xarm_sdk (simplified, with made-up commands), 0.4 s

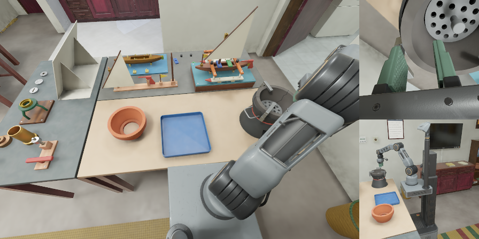R 380 -399 258, 0 0 -100, 48 88 0, 36. Base. Head -5 57. Camera 10 151 739, 54 -4 -84, -8 -100 -1
arm.set_servo_cartesian([380.0, -398.7, 257.7, -179.9, 0.2, 151.5])
arm.set_gripper_position(324)
base.move(0.0, 0.0, 0.0)
head.move(-4.8, 57.1)

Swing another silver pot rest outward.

arm.set_servo_cartesian([360.4, -292.7, 258.2, -180.2, 0.1, 135.2])
base.move(0.1, 0.0, 0.0)
